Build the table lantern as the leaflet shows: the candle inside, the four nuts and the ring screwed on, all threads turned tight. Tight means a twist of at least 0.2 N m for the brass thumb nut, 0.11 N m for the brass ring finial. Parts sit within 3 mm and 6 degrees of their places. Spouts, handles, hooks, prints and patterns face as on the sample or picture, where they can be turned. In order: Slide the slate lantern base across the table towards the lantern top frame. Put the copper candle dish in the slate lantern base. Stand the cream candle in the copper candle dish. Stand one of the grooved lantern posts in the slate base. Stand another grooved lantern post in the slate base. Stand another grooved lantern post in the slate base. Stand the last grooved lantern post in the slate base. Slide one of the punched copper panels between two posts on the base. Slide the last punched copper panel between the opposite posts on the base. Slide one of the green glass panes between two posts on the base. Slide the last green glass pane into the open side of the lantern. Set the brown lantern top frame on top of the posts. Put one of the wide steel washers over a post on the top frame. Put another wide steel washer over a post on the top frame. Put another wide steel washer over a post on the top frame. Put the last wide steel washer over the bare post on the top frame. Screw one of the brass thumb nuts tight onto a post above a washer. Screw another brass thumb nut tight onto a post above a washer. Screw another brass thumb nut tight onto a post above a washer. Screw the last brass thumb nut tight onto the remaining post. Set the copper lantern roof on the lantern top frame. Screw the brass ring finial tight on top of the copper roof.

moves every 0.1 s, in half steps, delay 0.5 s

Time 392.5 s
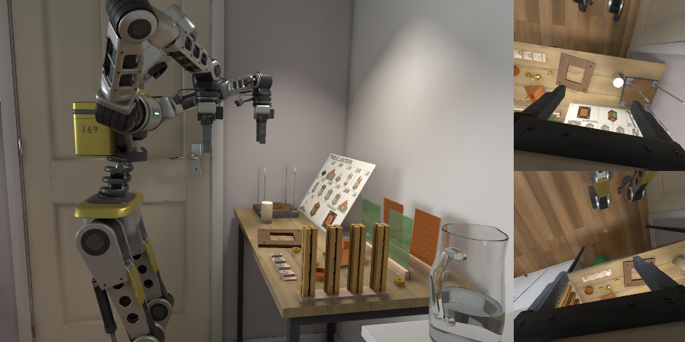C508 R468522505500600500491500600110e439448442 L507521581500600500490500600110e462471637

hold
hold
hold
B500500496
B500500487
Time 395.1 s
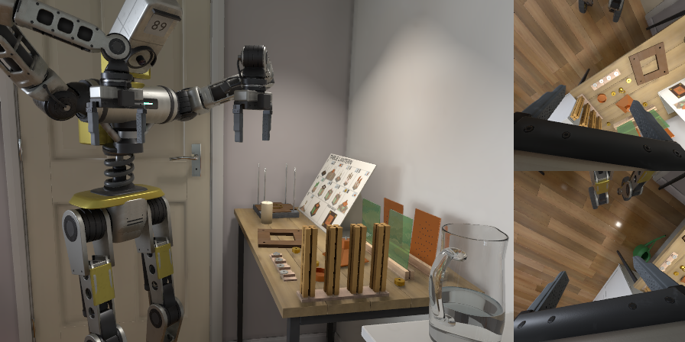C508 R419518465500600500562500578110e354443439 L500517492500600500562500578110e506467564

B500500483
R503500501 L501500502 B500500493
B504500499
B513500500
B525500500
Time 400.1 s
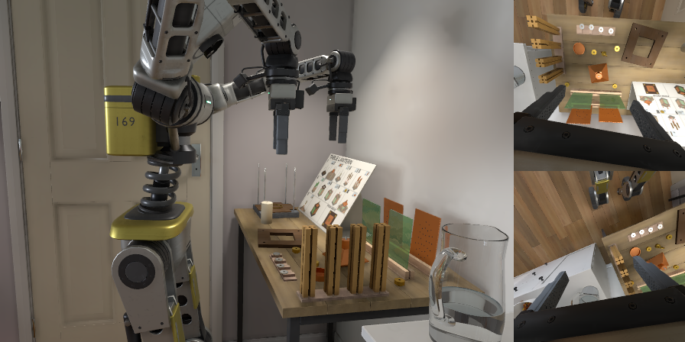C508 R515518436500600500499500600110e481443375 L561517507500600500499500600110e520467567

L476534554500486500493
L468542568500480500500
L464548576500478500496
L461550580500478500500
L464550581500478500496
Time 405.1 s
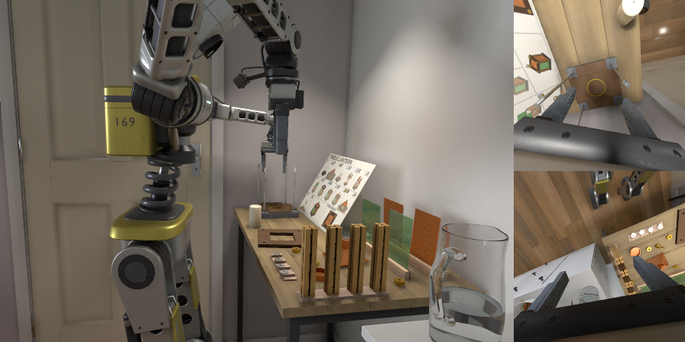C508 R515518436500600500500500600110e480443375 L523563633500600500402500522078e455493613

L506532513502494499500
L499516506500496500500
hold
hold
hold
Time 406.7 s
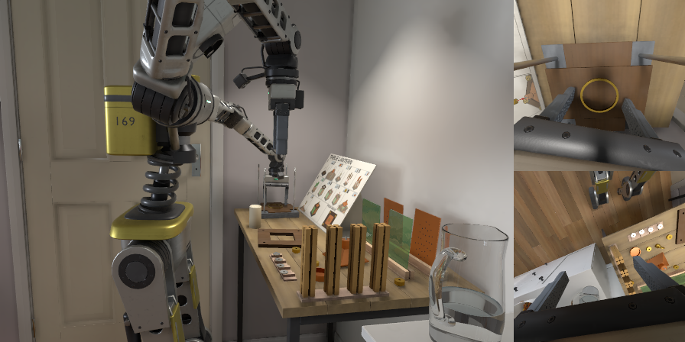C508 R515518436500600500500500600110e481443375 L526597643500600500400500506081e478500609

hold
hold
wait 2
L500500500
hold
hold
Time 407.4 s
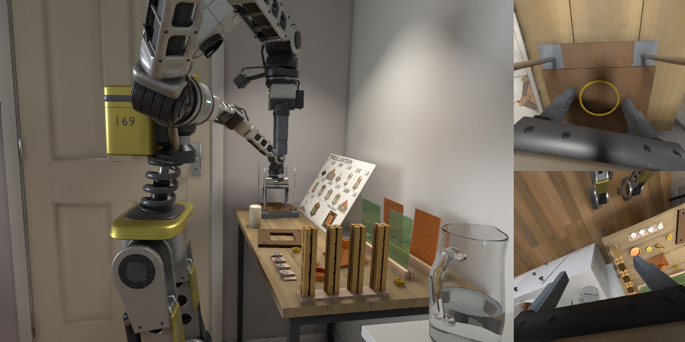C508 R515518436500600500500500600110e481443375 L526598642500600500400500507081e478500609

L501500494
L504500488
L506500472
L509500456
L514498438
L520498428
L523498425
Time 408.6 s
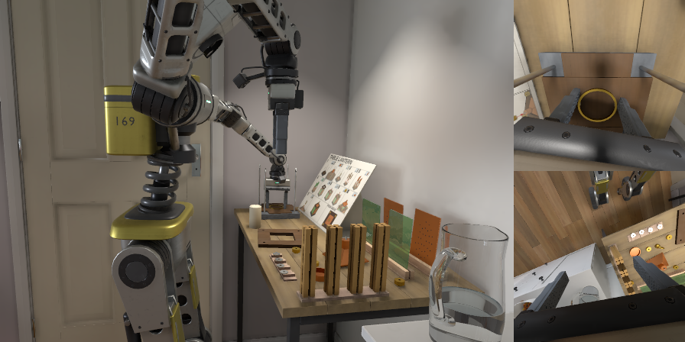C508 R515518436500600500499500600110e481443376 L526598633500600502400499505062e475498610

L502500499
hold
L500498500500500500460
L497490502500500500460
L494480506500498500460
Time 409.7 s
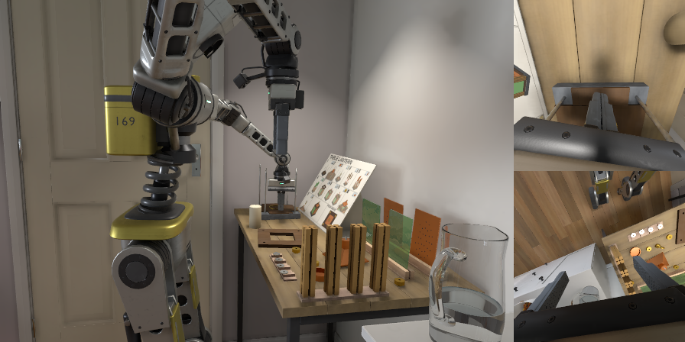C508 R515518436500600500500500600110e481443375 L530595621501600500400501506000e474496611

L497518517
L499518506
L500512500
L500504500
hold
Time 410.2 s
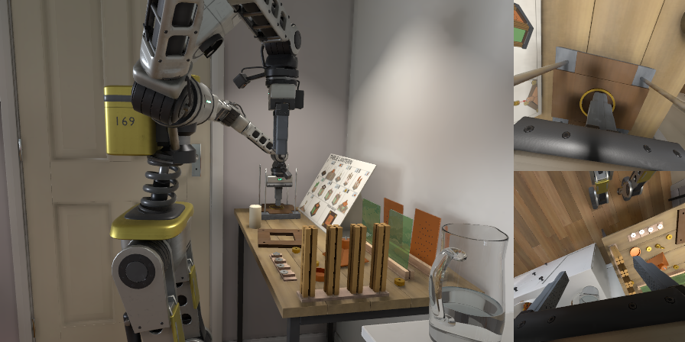C508 R515518436500600500500500600110e481443375 L528595634500600500402500482000e475498610

hold
L501500494
L501502487
L502502484
L503500483
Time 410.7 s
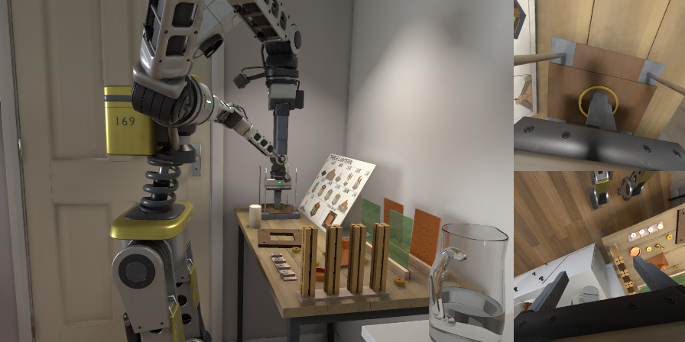C508 R515518436500600500500500600110e481443375 L527598636500600500402500483000e476499610

L505500485
L505500482
hold
L505500482
hold
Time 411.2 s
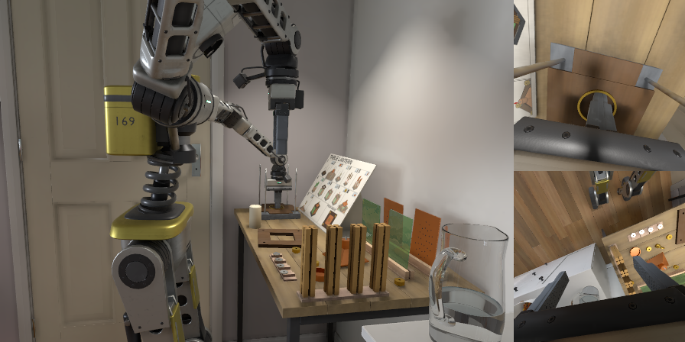C508 R515518436500600500500500600110e481443375 L528598633500600500402500482000e476498610

hold
L506500480
L507500474
L510500465
L514502452
L517502441
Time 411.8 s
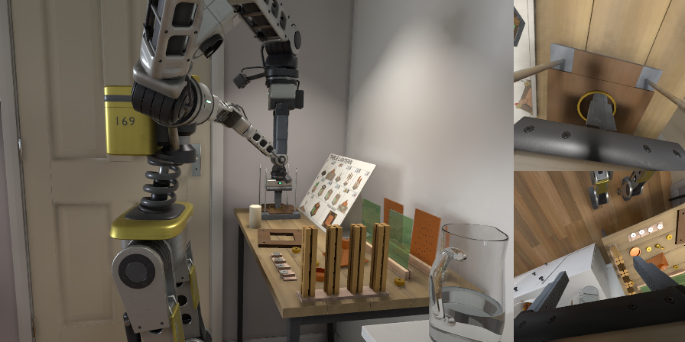C508 R515518436500600500500500600110e481443375 L528598633500600502402500482000e475498610

L519500430
L519500430
L521500429
L521500436
L521500436
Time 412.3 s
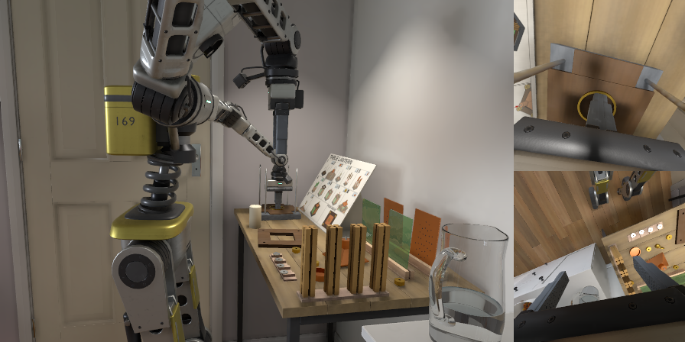C508 R515518436500600500499500600110e481443376 L528598630500600503402500482000e475498610

L520502432
L521502434
L522500431
L520500432
L520500435
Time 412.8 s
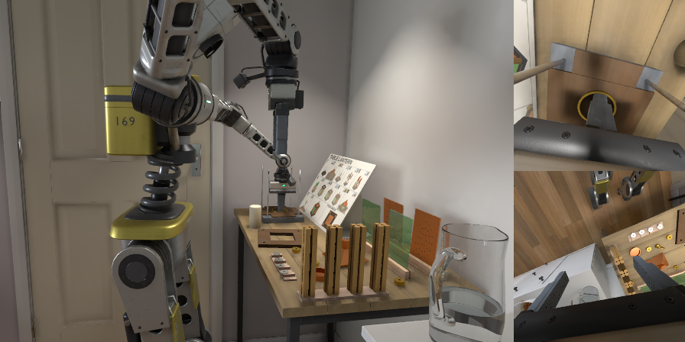C508 R515518436500600500500500600110e481443375 L531598618499600503402500482000e476497610

L497502509505498504510
L498502508504498502505
hold
R501500502 L498500501
hold
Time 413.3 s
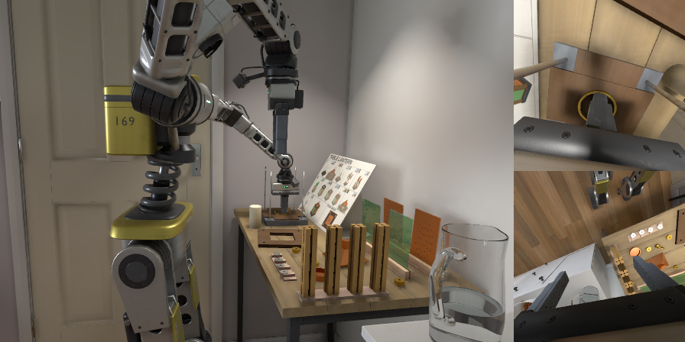C508 R515518436500600500500500600110e481443375 L533598609501600501402501482000e477497610

L498494501
L500482500
R499500498 L501462497500500500506
L501438494500496500500
L503416493500492500507
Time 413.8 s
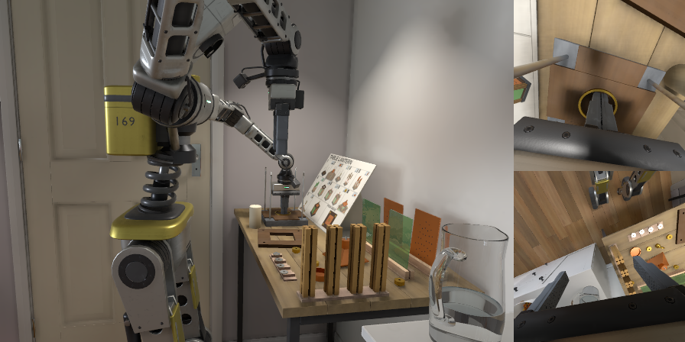C508 R515518436500600500500500600110e481443376 L533598611499600503402500481000e477497610

L502402492498490501500
L501398487498488501505
L501398483500486500500
L502398477500486500505
L503402472498486501500
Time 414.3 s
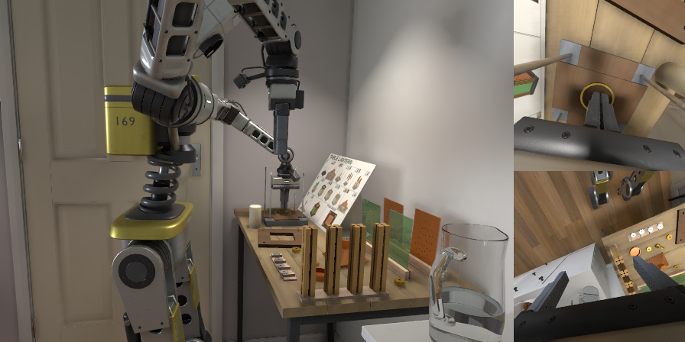C508 R515518436500600500500500600110e481443376 L533589610499600503402500480002e472495611

L504416466498488501503
L504440462500490500500
L505470449500490500504
L507498431498490501500
L511518414498490501505
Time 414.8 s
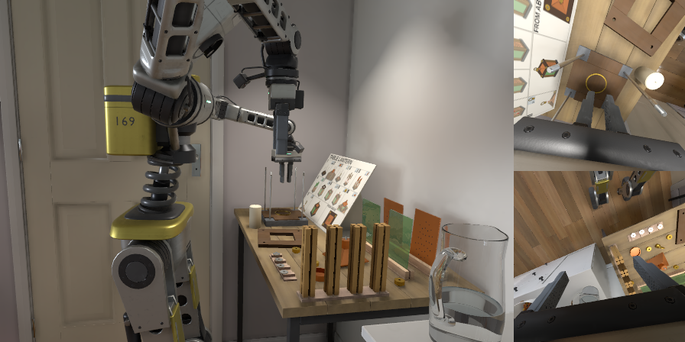C508 R515518436500600500500500600110e481443375 L533561606500600503405501468018e463492612

Re500500500 L510532405500488500500e549490492
L510540402500486500505
L510540402499486498500
L508542402498486501505
L510540402498486501500
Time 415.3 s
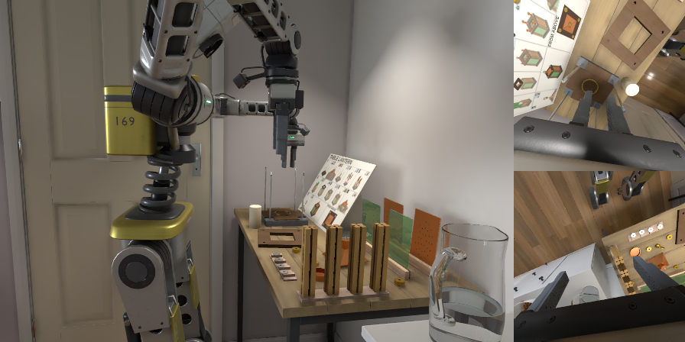C508 R515518436500600500500500600110e481443375 L534548593499600502409500458025e466491612

L510540402497486499505
L510540402499488498500e575506461
L510540402499488498506e579508453
L510540402499486498500e575514444
L510540402499486498505e572518439
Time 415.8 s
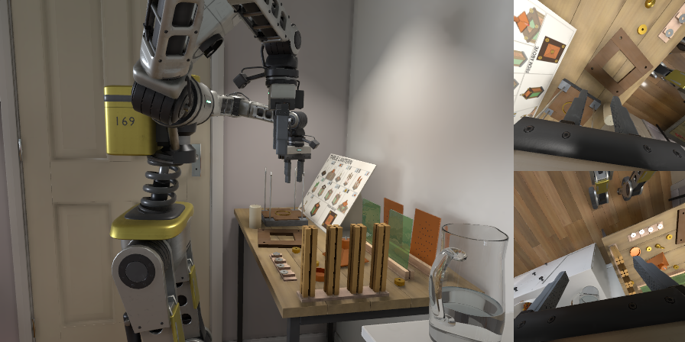C508 R515518436500600500500500600110e481443376 L538559563499600502416500446040e486490606

L512540404499486498500
L510540405500486500505
L510538402498486501500
L510540402497486499505
L510540402499486498500
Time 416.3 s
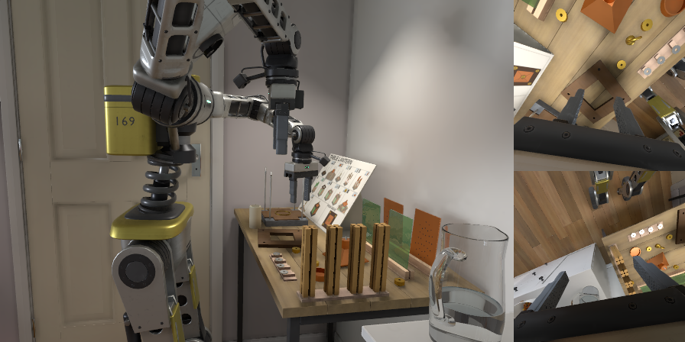C508 R515518436500600500500500600110e481443376 L541571536499600501423500436056e508493592

L510540402499488498505
L510540402499488498500
L509536408499488498504
L509532418499488498500e513524417
L506526436499490498500
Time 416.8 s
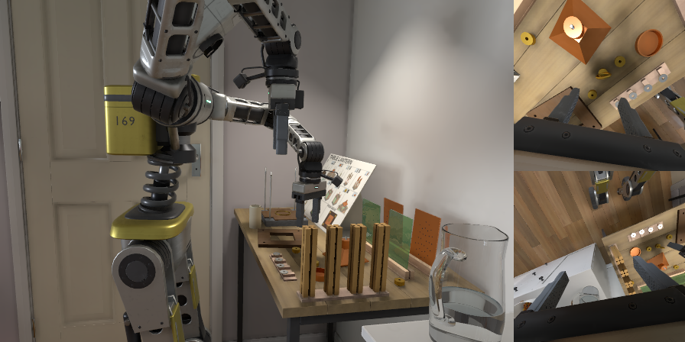C508 R515518436500600500500500600110e481443376 L544581511499600500431500427066e521500574

L504518459
L503510479500498500500
L502502492
hold
hold
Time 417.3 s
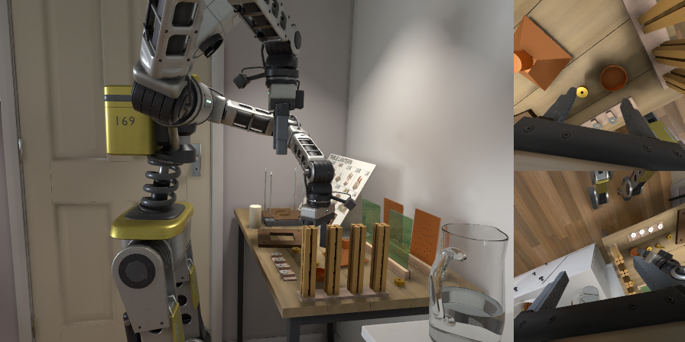C508 R515518436500600500500500600110e481443376 L546592484500600500442500419075e528511546

hold
hold
L500510500
L500520500
L500534500
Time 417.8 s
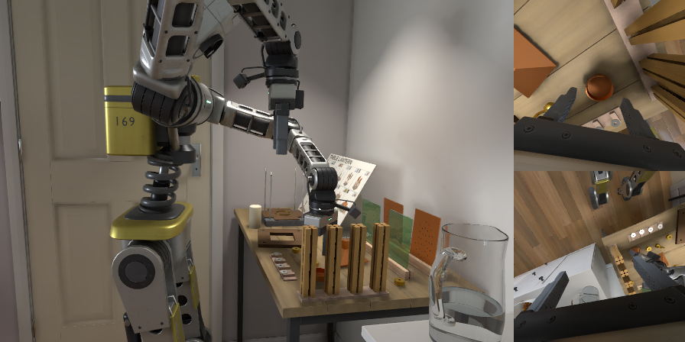C508 R515518436500600500500500600110e481443376 L547594479500600500443500418075e528512543

L500542500
L502536499
L502524499
L500512500
hold
hold
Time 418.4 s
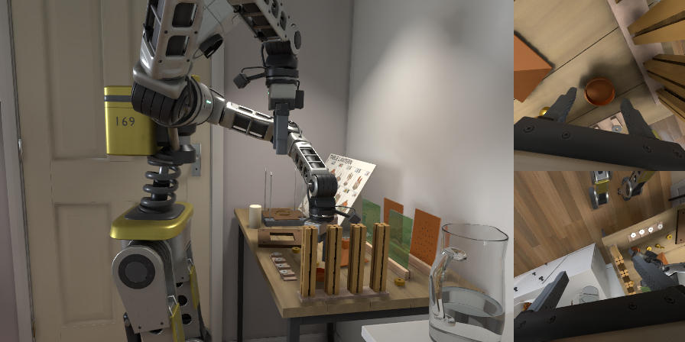C508 R515518436500600500500500600110e481443375 L547600479500600500443500418075e527514542

hold
L500500500500500500473
hold
hold
hold
hold
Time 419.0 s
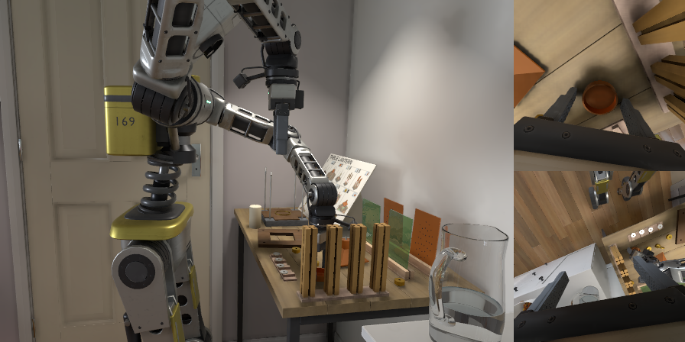C508 R515518436500600500500500600110e481443375 L547604479500600500443500418075e526518541

hold
L500488500500500500504
L498474501
L499456513
L499444527500498500500
L496444555500496500500
L492452579500496500500
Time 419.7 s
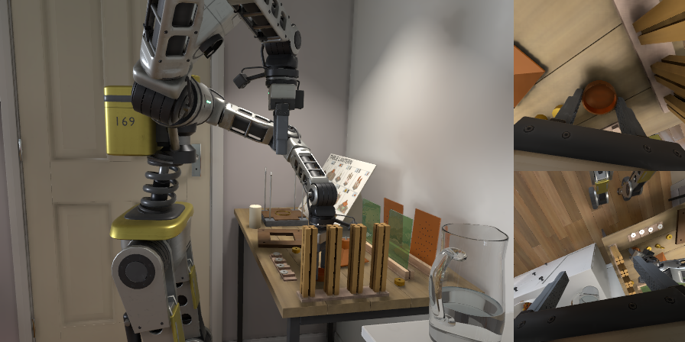C508 R515518436500600500500500600110e481443375 L547604479500600500443500418056e526517541

L489458593500496500500
L488464596500496500500
L488472599501496502500
L489478600501496502500e461470587
L490480602500496500500e455470582
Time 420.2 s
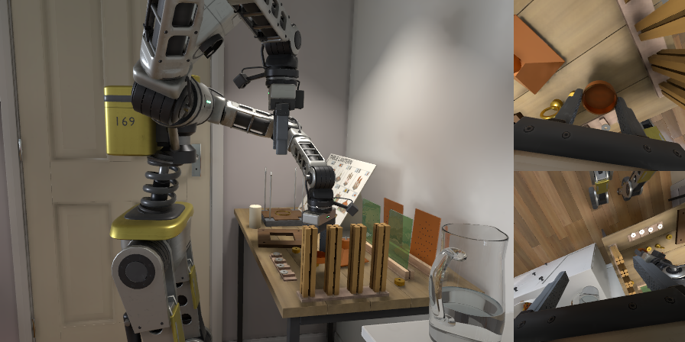C508 R515518436500600500500500600110e481443375 L546591488501600500444500417056e527508556

L488480603500496500500
L487480601501496502500
L489480600501496502500
L489480600501496502500
L487480601500496500500
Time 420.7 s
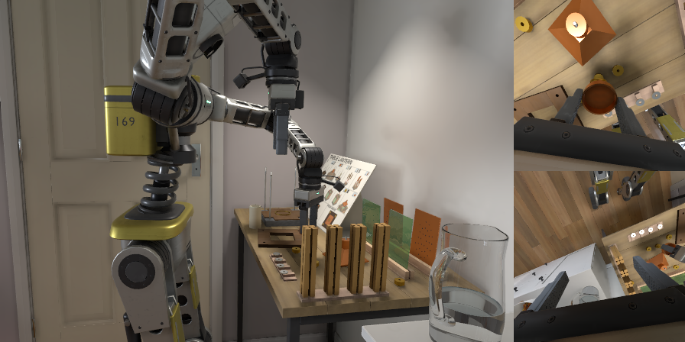C508 R515518436500600500500500600110e481443375 L543583516501600500448500415056e517500581

L490478602500496500500
L490478602500496500500
L489480600502496499500
L489480600502496499500
L489478600501494502500
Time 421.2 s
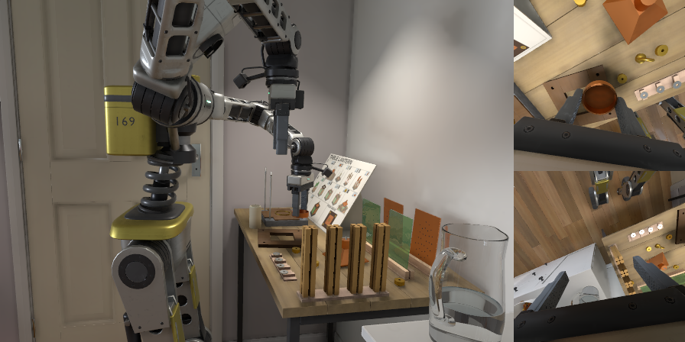C508 R515518436500600500500500600110e481443375 L539577544500600500451500413056e497495600

L488480603
L488486603500496500500
L490490602500496500500
L489500600500496500500
L490514598502496499500
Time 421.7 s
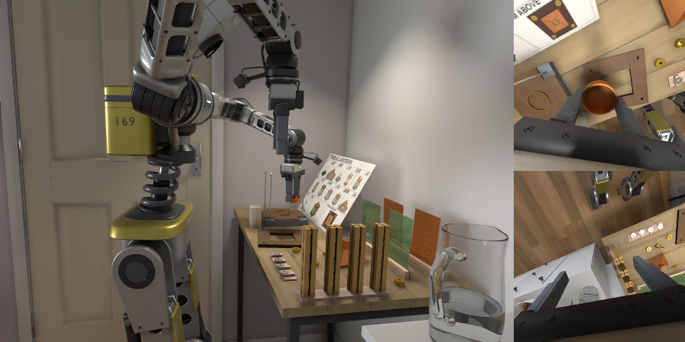C508 R515518436500600500500500600110e481443375 L536572570501600500454500411056e480493609

L491540582502496499500
L492564565500496500500
L495576544501496502500
L498574525e532506498
L499554510
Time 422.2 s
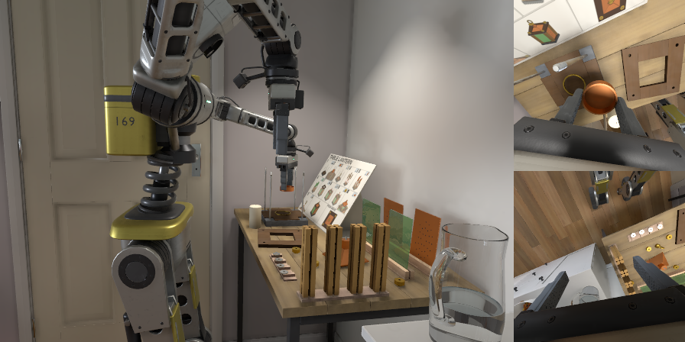C508 R515518436500600500500500600110e481443375 L533569598500600499458499409056e465493612

L501530502
L499514498
hold
L500500500
hold
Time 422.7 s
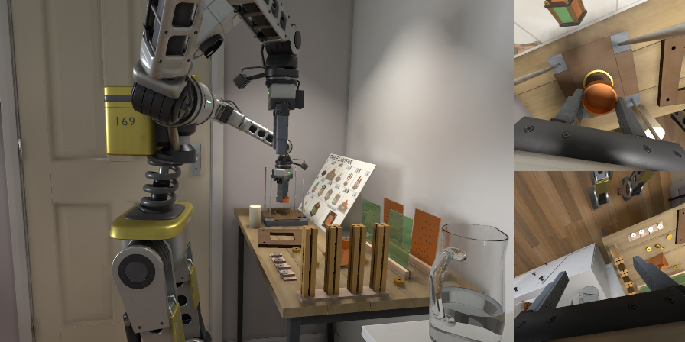C508 R515518436500600500500500600110e481443375 L531587615499600500461500408056e470495611

hold
L500510500
L502520499
L502522499
L500520500
L500518500
L502514499
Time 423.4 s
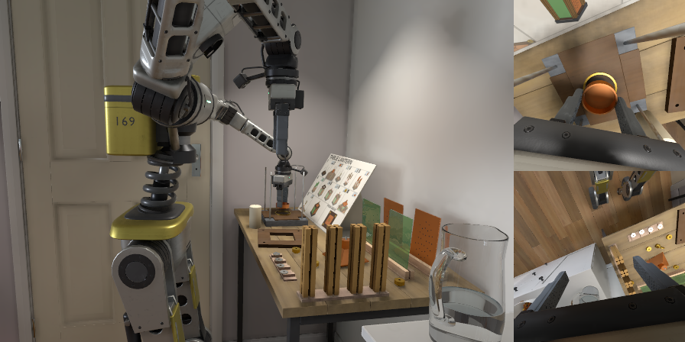C508 R515518436500600500500500600110e481443375 L531590615500600500461500408056e471496611

hold
hold
L498500501499500498511
hold
hold
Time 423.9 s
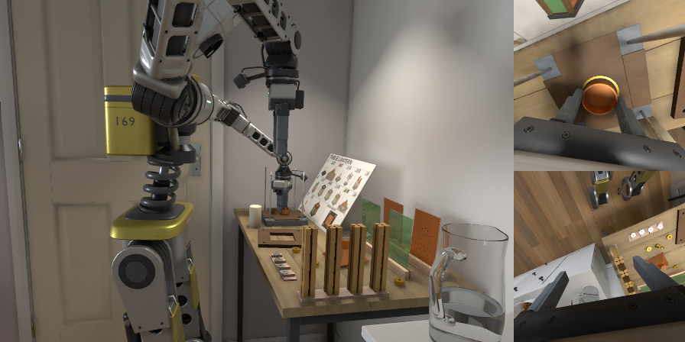C508 R515518436500600500500500600110e481443375 L531596615500600500461500408056e474497610

hold
hold
hold
L500488500
L500474500500498500500
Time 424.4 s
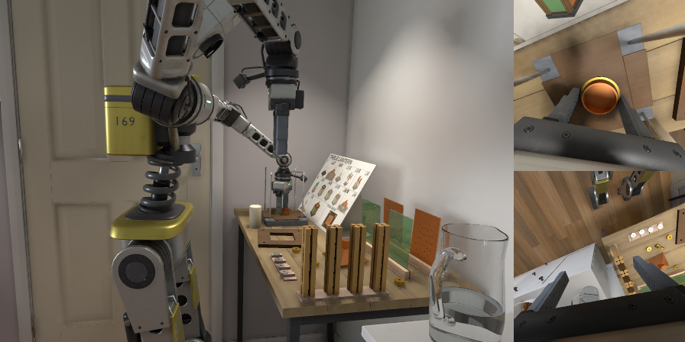C508 R515518436500600500500500600110e481443375 L531597615500600499461500408067e474497610

L498450497501492502500
L494428494501486502500
L490410492500478500500
L486400490500468500500
L484396487500464500500
L486398485500464500500
L486402485498464501500
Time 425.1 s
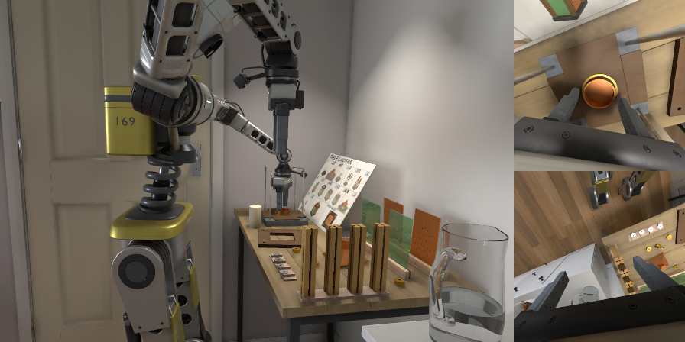C508 R515518436500600500500500600110e481443375 L531590614500600500463500407067e471496611

L483410485498466501500
L475434480501472502500
Re501500502 L467460471501476502500e470510498
L454484458498474501500
L443506449498470501500
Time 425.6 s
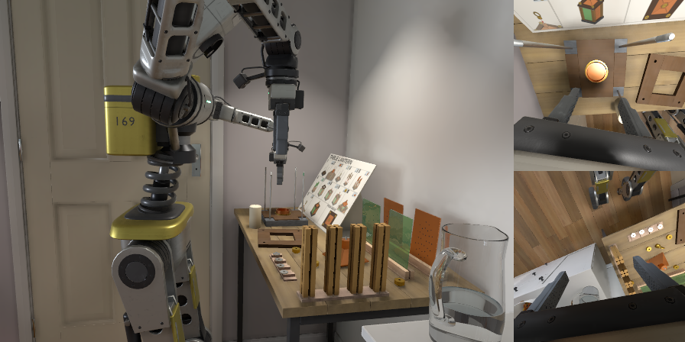C508 R515518436500600500500500600110e481443376 L528563611501600500492500400067e457493613

L442536452498466501500
L451560458500464500500
L462582467500464500500
L471592474498464501500e489500498
L476588478498468501500e500504500
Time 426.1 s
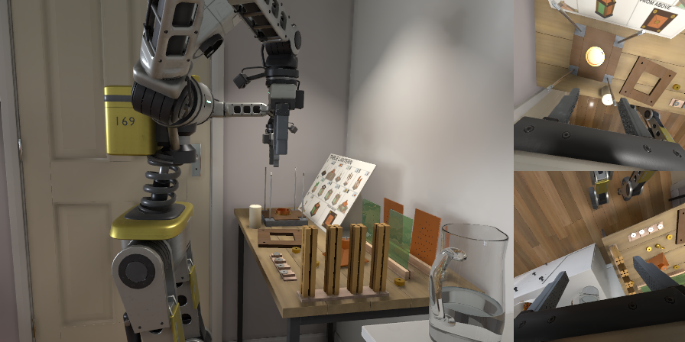C508 R515518436500600500500500600110e481443376 L519547604501600500520500402067e447494612

L480574480500472500500
L484552487500480500500
L490532492500488500500
L495516496
hold
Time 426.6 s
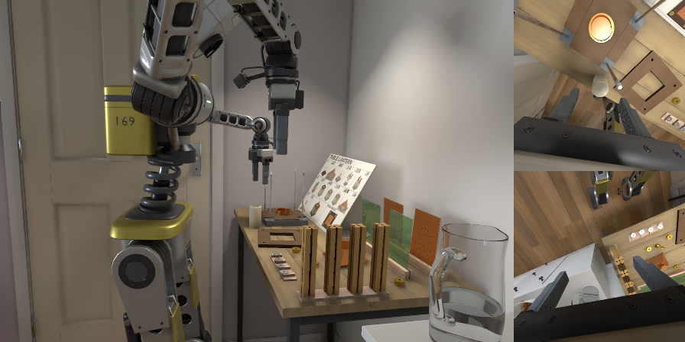C508 R515518436500600500500500600110e481443375 L506568593500600500554500416067e439495611

hold
hold
L500506500
L500516500
L503530501
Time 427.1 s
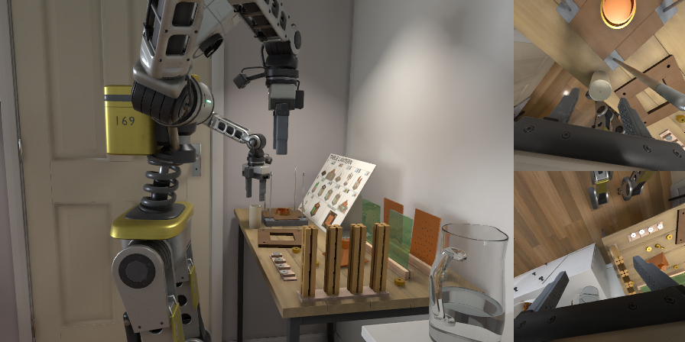C508 R515518436500600500500500600110e481443375 L503578590500600500565500424067e440494611

L503540501
L500544500500498500500
L500540500
L500530500e526494507
L500520500e520494501
L500510500
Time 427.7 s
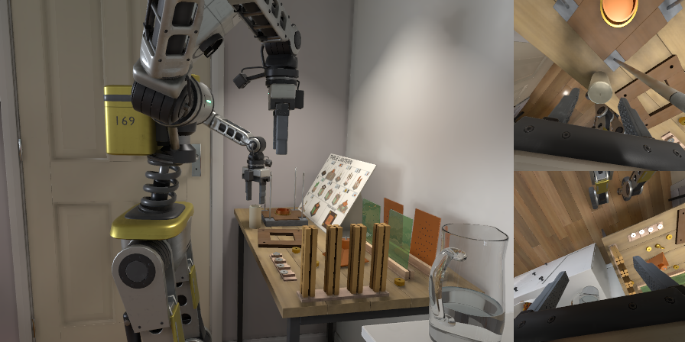C508 R515518436500600500500500600110e481443376 L503582590500600500564500424067e443494611

hold
hold
L500500500500500500472
hold
hold
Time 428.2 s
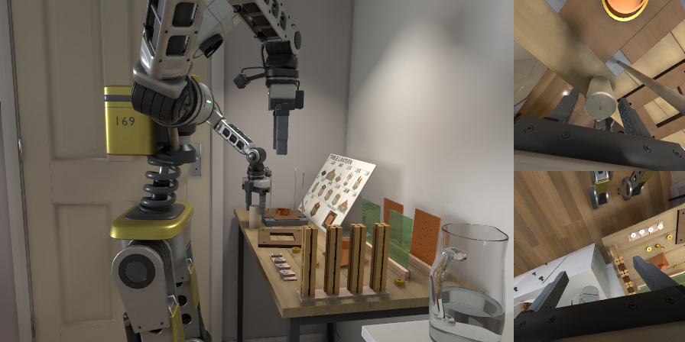C508 R515518436500600500500500600110e481443375 L503592590500600500565500424067e451493613

hold
hold
hold
R499498491500502500500 L500490500
R499496477500504500500 L498474501
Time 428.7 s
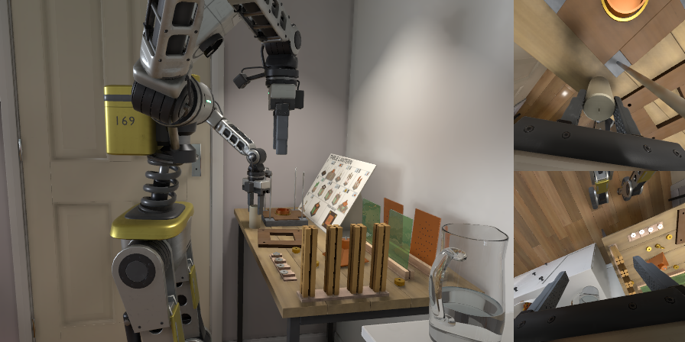C508 R515518436500600500500500600110e481443375 L504592590500600500565500424045e451493613

R497494454500508500500 L500452507500498500500
R495492437500514500500 L501432516500492500500
R495488420500518500500 L504422536500484500500
R495484408500518500500 L509422554500476500500
R494484403498520501500 L523440568500472500500
R494486403497520499500 L539462575500472500500
R494486403497520499500 L562480569502472499500
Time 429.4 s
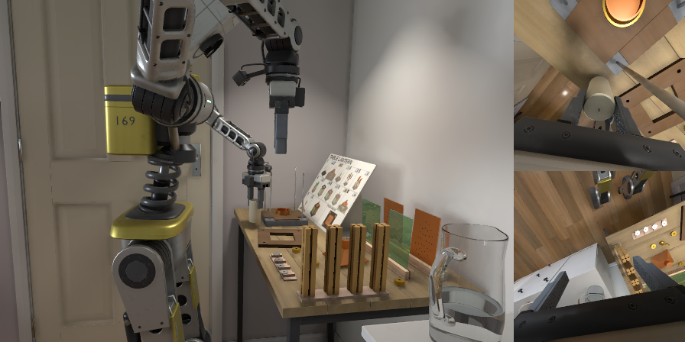C508 R515517427500600501506499600110e474449368 L504582592500600500567500426045e443492612

R496486410498520501500 L572490556502474499500
R499490441497512502500e492552491 L554496532500482500500
R500496471e479482501 L528500510
R496496479497506499500e463456505 L514502503502496499500
R496498479500506500500e464468504 L513500501502496499500
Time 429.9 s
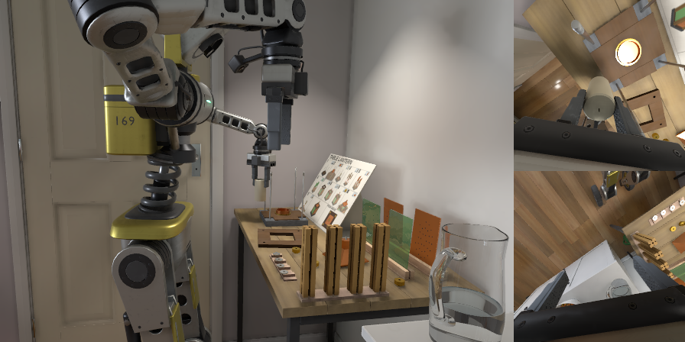C508 R513512401501600501524499597110e461477354 L512568610500600500584500445045e443492612

R497498481500504500500e476480504 L514498500500496500500
R499498484500504500500e481484503 L516498499500496500500
R499498484500504500500e483486504 L514500500
R497498485e484484505 L513500501500496500500
R499498484500502500500e484482505 L513498501500496500500
